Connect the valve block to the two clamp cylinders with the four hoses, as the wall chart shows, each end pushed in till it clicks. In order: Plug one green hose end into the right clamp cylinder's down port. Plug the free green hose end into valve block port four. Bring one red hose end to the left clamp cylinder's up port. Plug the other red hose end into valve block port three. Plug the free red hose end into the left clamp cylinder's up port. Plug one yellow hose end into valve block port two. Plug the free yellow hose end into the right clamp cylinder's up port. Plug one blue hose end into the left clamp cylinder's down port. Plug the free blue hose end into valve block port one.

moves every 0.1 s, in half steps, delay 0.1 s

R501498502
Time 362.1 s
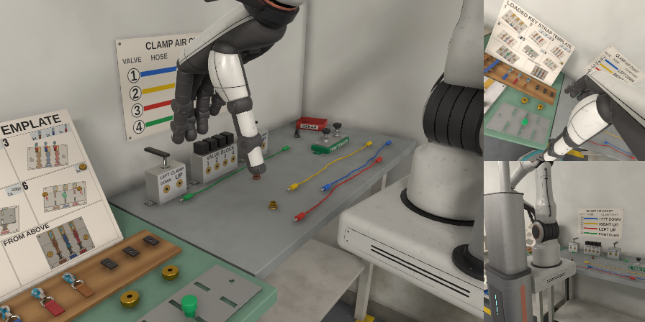C522 R489546383501600499434501575136t521485675i530648677m506649678r482650673l460647646e596457422

Ri499500500m500497500
Ri497500500m500473498r500485502l500497502
R503500501i494500500m501438479r501441491l502469509
Ri493500499m502425446r502417458l509424494
Rm503447440r503432425l510415454
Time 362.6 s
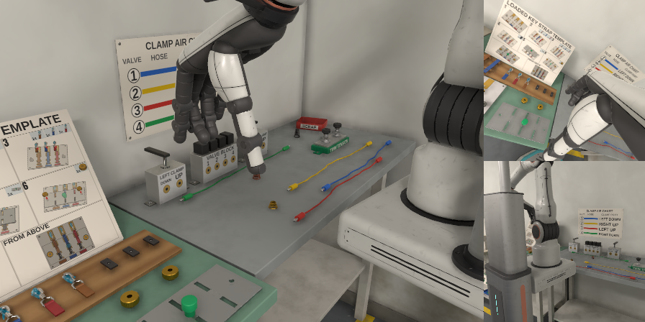C522 R489546383501600499434501575117t521484675i525648677m506598665r483605669l462624654e596457422

Rm502479459r502471436l506448436
Rm501496485l501487452
Rm500499491l500502483
Ri500501500r501500497l501502492
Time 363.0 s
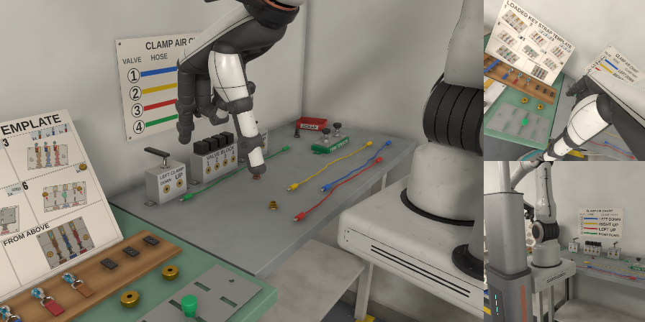C522 R489546383501600500434501575097t521484675i522643678m509562611r485557596l469554590e596457422

R501500502t500506501i500496500
R501504502t500511501i500490500r500500499
Rt500514501i500488500m500500499
Rt500513500i500489500
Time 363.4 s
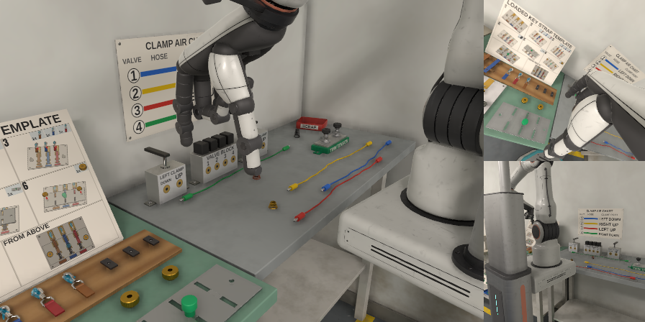C522 R489547383501600500434501575083t522493676i522635678m509562606r486557594l470555585e596457422

Rt500512500i500488500
Rt500512500i500488500
Rt500512500i500489500
Rt500511500i500488494
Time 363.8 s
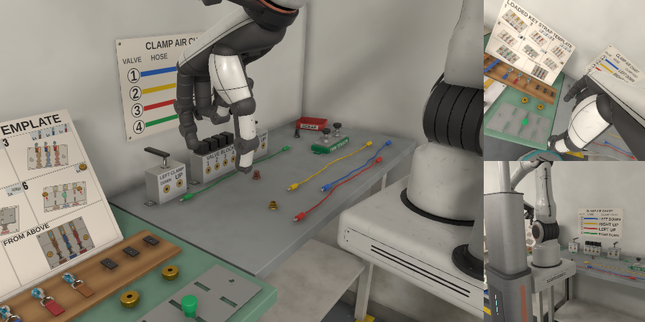C522 R489547383501600499434501575060t522509677i522619678m509562605r486557594l470555585e596457422

Rt500509498i500488487
R503498503t500509493i501488480
Rt500510485i502490485
Rt500507486i502490492
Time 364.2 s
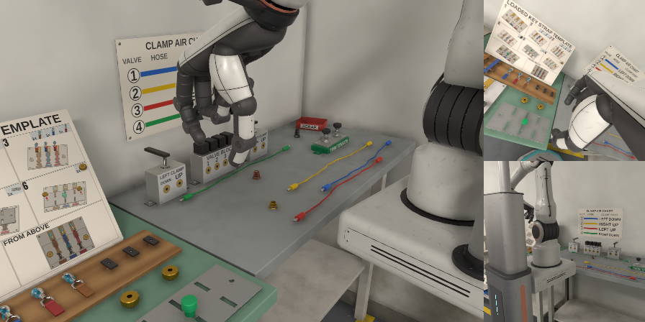C522 R489547383501600499434501575034t522525669i523600658m509562605r486557594l470555585e596457422

Rt500504491i501490499
Rt501507492i500495500
Rt502512494i500496500
hold
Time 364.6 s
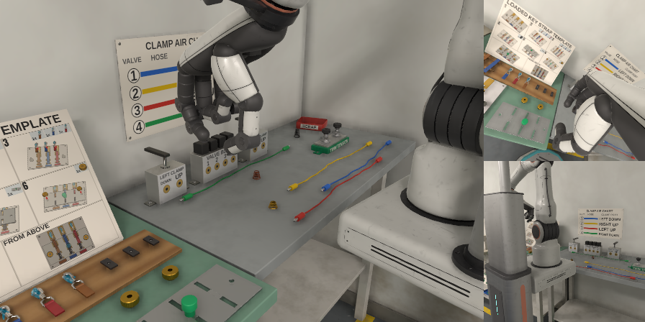C522 R489547383501600499434501575023t523533657i524592657m509561605r486557594l470555585e596457422

Rt501507499 B494505500
B485514500
B474525500
Rt500499500 B466533500
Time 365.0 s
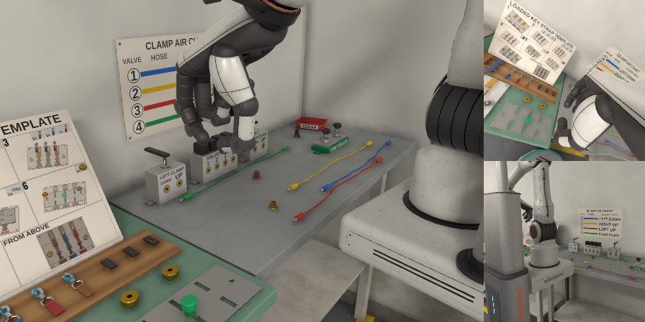C522 R489547378501600499434501575013t524542655i524591657m509561605r486557594l470555585e596457418

Rt501502498i501494498m500500499r500500499l500500499 B460538500
Rt500499500i500499500m500501500r500500501l501500500 B458539500
Rt501502499i501497499r500501500l500500499 B458539500
Rt500501501i500502501r500500501l501500500 B461537501
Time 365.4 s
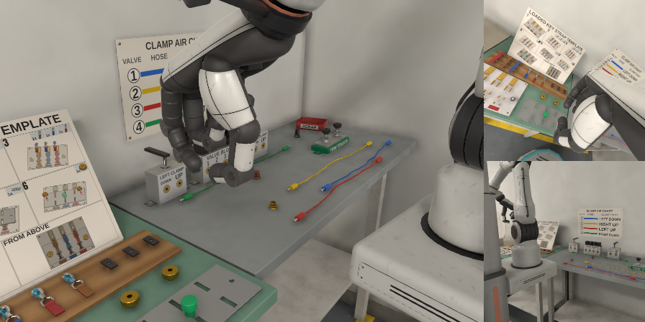C522 R488547354501600499434501575012t524542654i525589656m509562604r486557594l470555585e595457396

Rm500500501l500500501 B467531501
Rl500500501 B476522500
B486513500
R501498508
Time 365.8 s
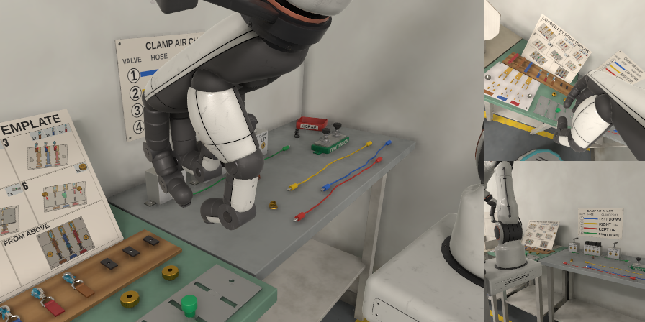C522 R488547335501600500434500575011t524543655i525590657m509562605r486557594l470555585e595457376

hold
hold
hold
hold
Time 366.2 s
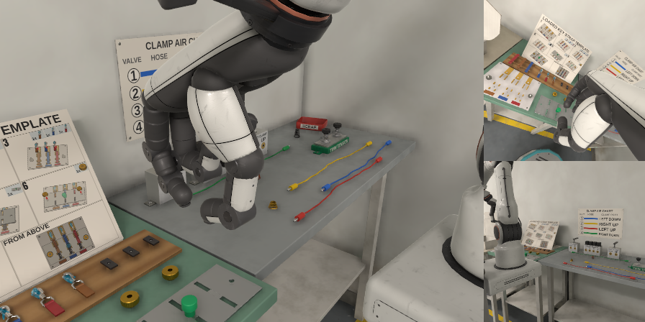C522 R488547336501600499433501575011t524543655i525590657m509562605r486557594l470555585e595457374

hold
hold
hold
R501504502
R501516502e499518498
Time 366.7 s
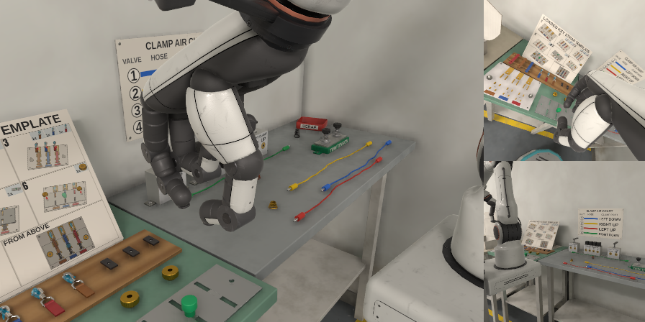C522 R488547335501600499433501575011t524543655i525590657m509562605r486557594l470555585e595457374

R503532501e500536500
R503544501e500544500
R501550502e497542499
R501546502e497540499
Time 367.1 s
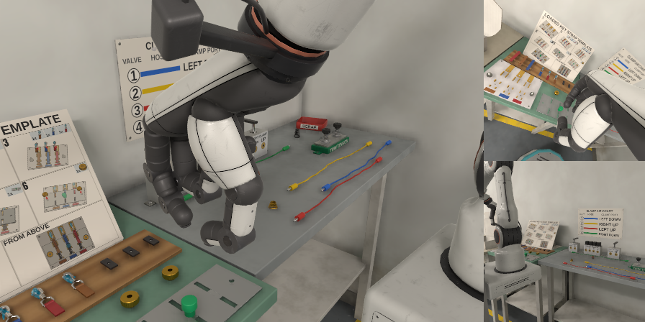C522 R488554335501600500433501575011t524543655i525590657m509562605r486557594l470555585e595463374

R501540504e500540500
R503538501e500540500
R503540501e500540500
R501538502e500542500
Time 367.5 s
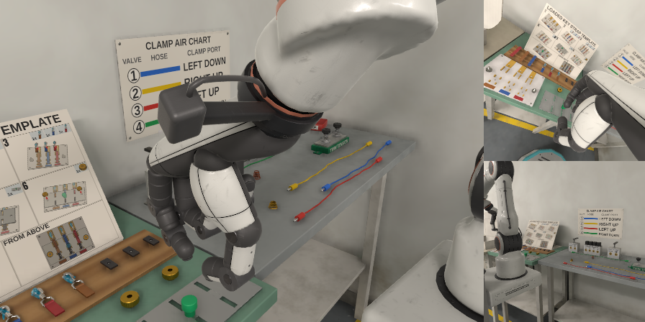C522 R488563335501600499434501575011t524543655i525590657m509562605r486557594l470555585e594472374

R501538502e500542500
R501540502e500542500
R503540501e500542500
R501532502e500542500
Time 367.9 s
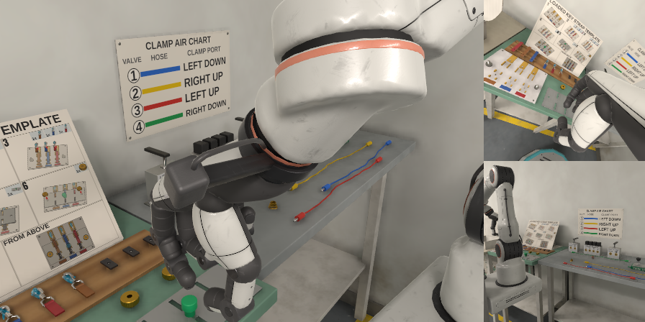C522 R488574335501600499433501575011t524543655i525590657m509562605r486557594l470555585e594484374

R501518502e503532501
hold
hold
hold
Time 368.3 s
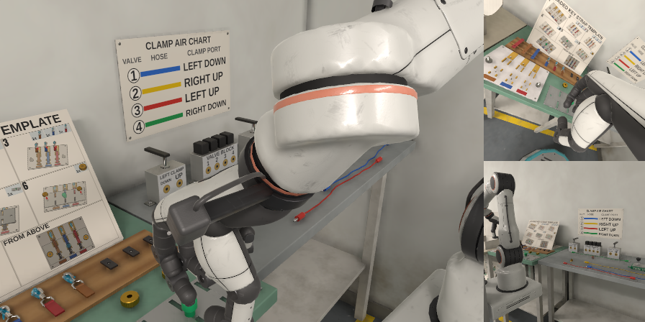C522 R488577335501600499433501575011t524543655i525590657m509562605r486557594l470555585e595488374

hold
hold
R501502521500504500500
R499504545499510503500
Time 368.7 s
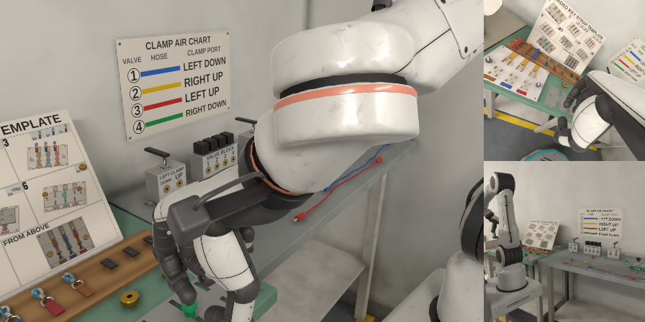C522 R488577336501600499434501575011t524543655i525590657m509562605r486557594l470555585e595488374

R497506571497516503500
R497506588497520503500
R497508601499524504500
R495508608499526504500
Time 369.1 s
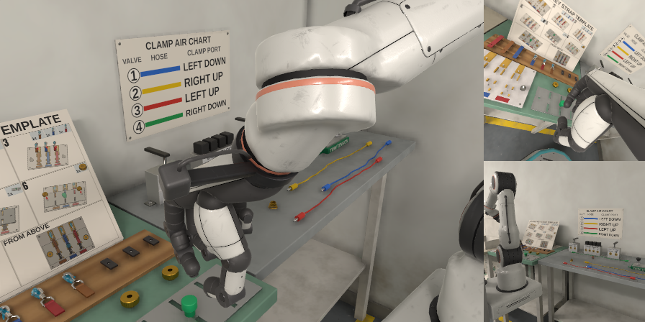C522 R487579352499600497444501583011t524543655i525590657m509562605r486557594l470555585e598488376

R496508609499524504500
R496510609499526504500
R496508609500526506500
R496510609502526506500
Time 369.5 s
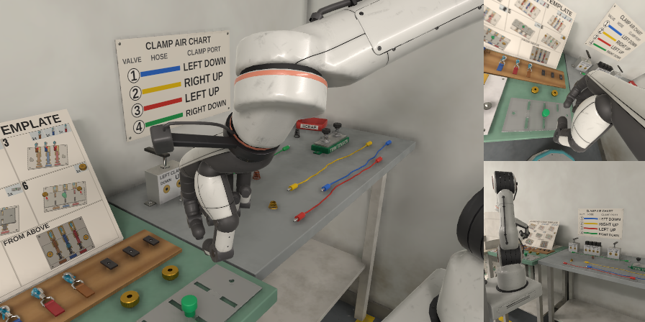C522 R485581375495600495460502592011t524543655i525590657m509562605r486557594l470555585e602488377

R497510609502526506500
R496510609502526506500
R495508608502526506500
R495508608504526505500
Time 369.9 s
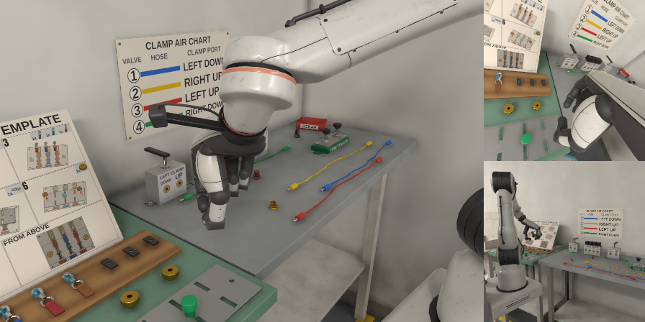C522 R484583398491599496478502598011t524543655i525590657m509562605r486557594l470555585e601488376

R495508608504526505500
R496510609504526505500
R496508609504526505500
R496508609505526507500
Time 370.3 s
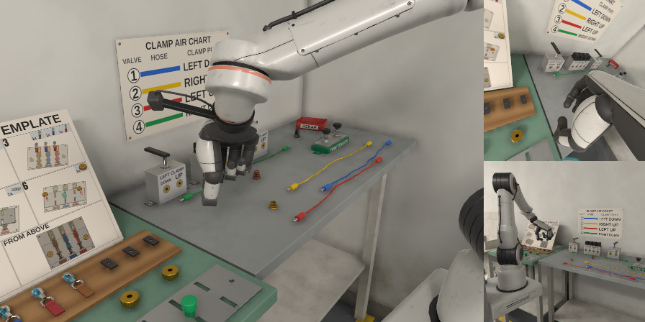C522 R482586422487599498497502600011t524543655i525590657m509562605r486557594l470555585e595488376

R495508608505526507500
R494510606504526505500
R492508606504526505500
R495508608504526505500
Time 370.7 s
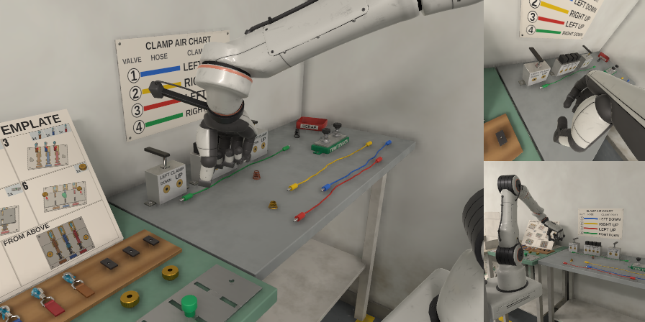C522 R480588448483598502518502598011t524543655i525590657m509562605r486557594l470555585e582489381

R495508608506526506500
R495510608506526506500
R494510606504526505500
R494510606504526505500
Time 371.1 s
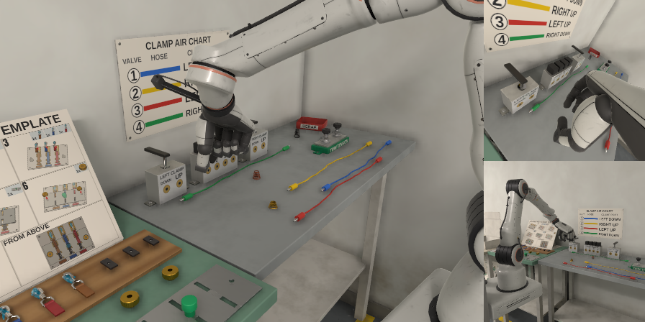C522 R479590469480598506535501594011t524543655i525590657m509562605r486557594l470555585e573491387

R494516604506528504500
R495526595506528504500
R495540578506526506500
R496550563506524506500
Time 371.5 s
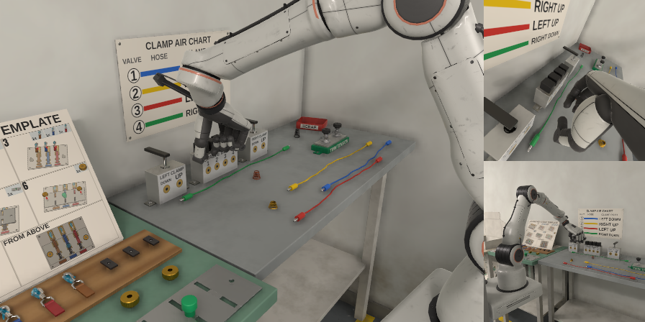C522 R478595491479597512553501585011t524543655i525590657m509562605r486557594l470555585e562498398

R497544541506518504500
R498532524505512502500
R499516509
hold
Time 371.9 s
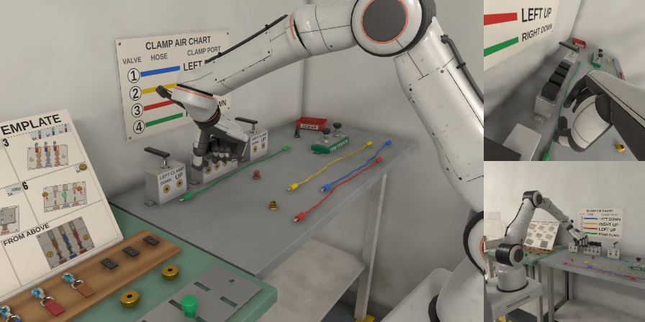C522 R477604499479596517563500578011t524543655i525590657m509562605r486557594l470555585e554504405

hold
hold
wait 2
R503498497
hold
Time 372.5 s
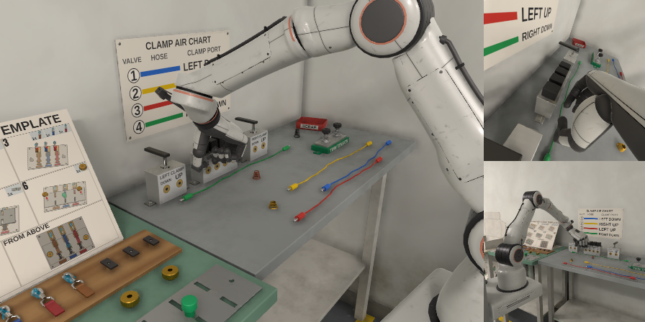C522 R477604499479596517563500578011t524543655i525590657m509562605r486557594l470555585e553505405

hold
hold
R499512503500502500500
R495526504
R491538503
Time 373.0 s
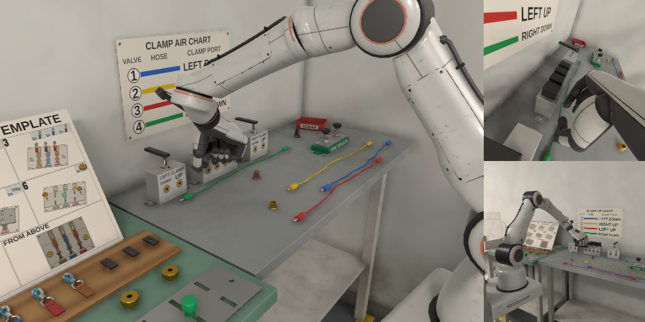C522 R477605499479596518563500578011t524543655i525590657m509562605r486557594l470555585e553505405

R491540503
R494538502
R499530503
R501522502
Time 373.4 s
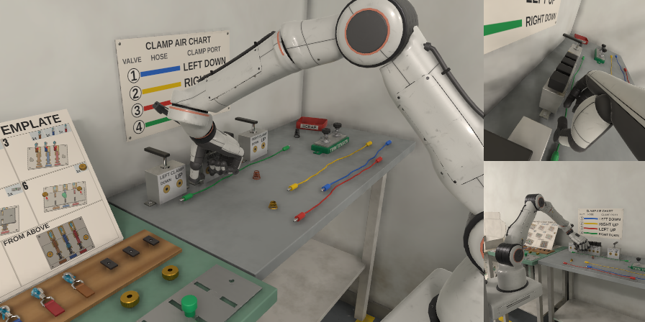C522 R474614500479596518563500577011t524543655i525590657m509562605r486557594l470555585e549509408

R501518502
R500512500
R502502499
hold
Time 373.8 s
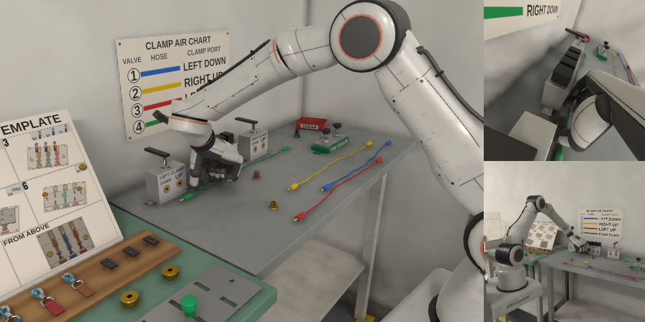C522 R474618500479596518563500577011t524543655i525590657m509562605r486557594l470555585e547511409

hold
R502500499
R502504499
hold
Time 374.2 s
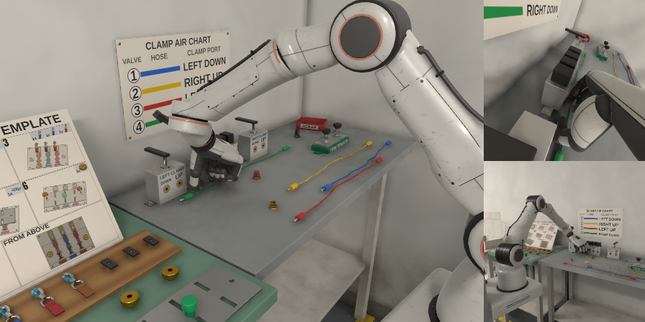C522 R474618500479596518563500577011t524543655i525590657m509562605r486557594l470555585e547511409

hold
hold
R502500499
R502502499
R502502499
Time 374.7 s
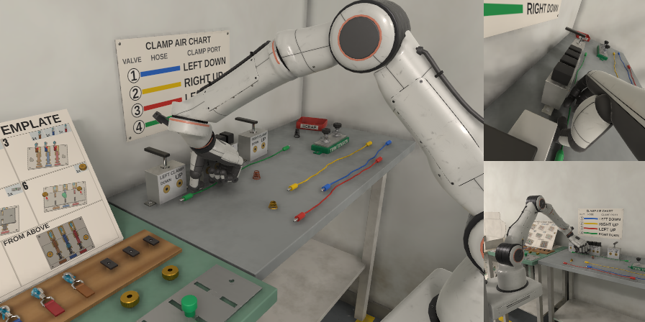C522 R474619500479596518563500577011t524543655i525590657m509562605r486557594l470555585e547511409

hold
Rt500499500
hold
hold
R502502499
R502506499
Ri499500500
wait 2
R516502490t500499501
R530500483i499501500
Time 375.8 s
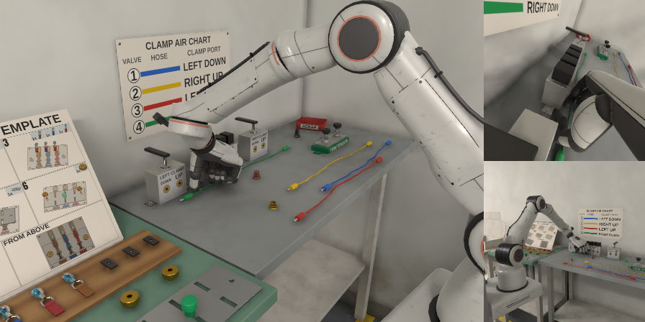C522 R474620500479596518563500577011t524543654i525590656m509562605r486557594l470555585e547511409

R549500477
R564500476
R572496475t499499501
R569488478
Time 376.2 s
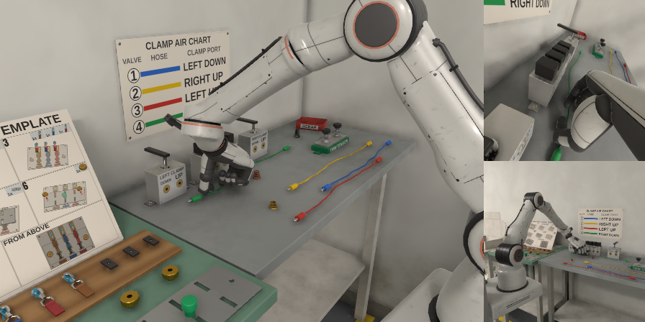C522 R483619496478596518563500577012t525543654i525590656m509562605r486557594l470555585e553505406

R541464490t499500501
R509442501t500501500i500499500
R495442504
R495458504
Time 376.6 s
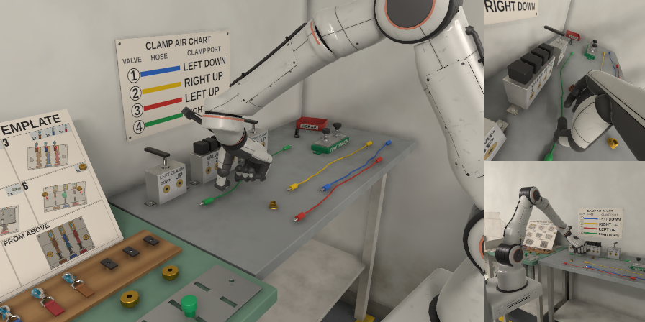C522 R492613494478596518563500577012t524543655i525591656m509562605r486557594l470555585e561499401

R499476503
hold
hold
hold
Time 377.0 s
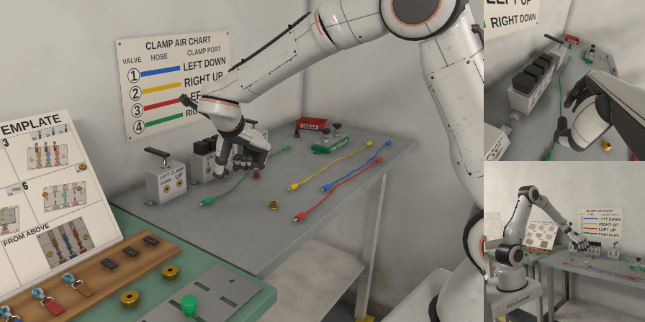C522 R491607494479596518563500577011t524543655i525590656m509562605r486557594l470555585e562499401

R499480498497492499500
R499460496497484497500
R499442492497474497500
R499438490496464495500
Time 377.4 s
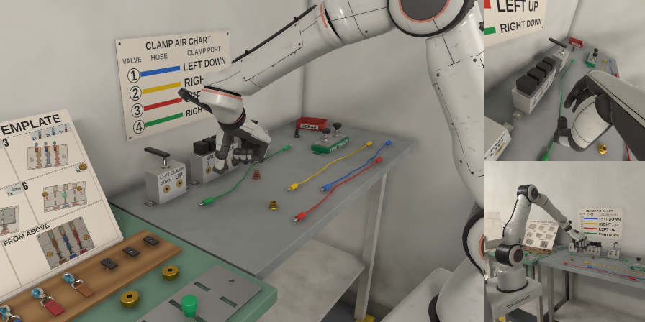C522 R490602493479597514557500582011t524543655i525590656m509562605r486557594l470555585e564497399

R497450491497456492500
R494468489497452491500
R494484487497452492500
R494492487497452492500
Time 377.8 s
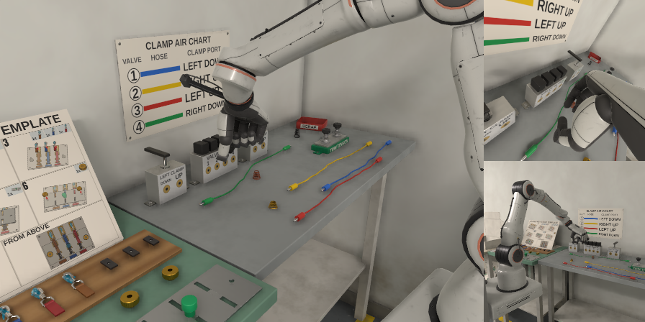C522 R489593491482598505526500597011t524543655i525590656m509562605r486557594l470555585e572493395

R495498487499452492500
R494498487499450492500
R494498487499450492500
R494498487502450493500
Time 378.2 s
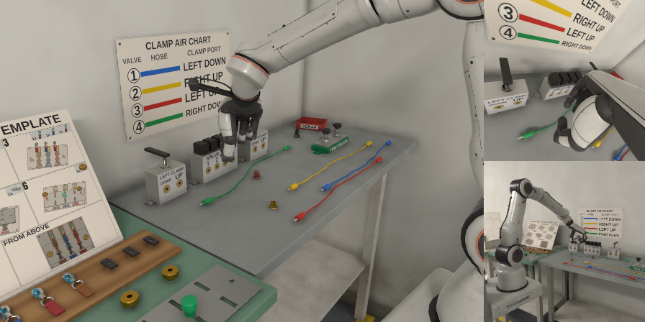C522 R487592488488599499489500599011t524543655i525590656m509562605r486557594l470555585e577492393

R493498486502450493500
R495500485502452493500
R494514483502452493500
R492528484504454494500
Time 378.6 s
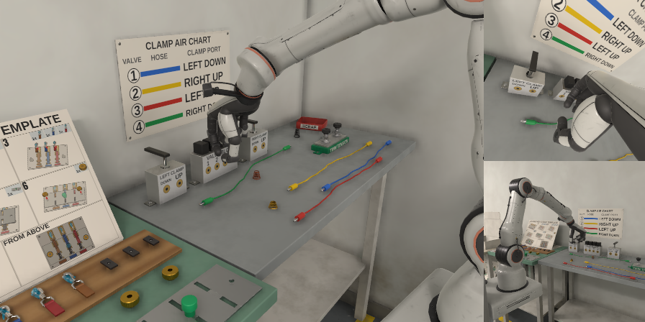C522 R486593485496600498453500588011t524543655i525590656m509562605r486557594l470555585e579491393

R492548484502462495500
R495560485501470497500
R498554488502478499500
R499538492500488500500
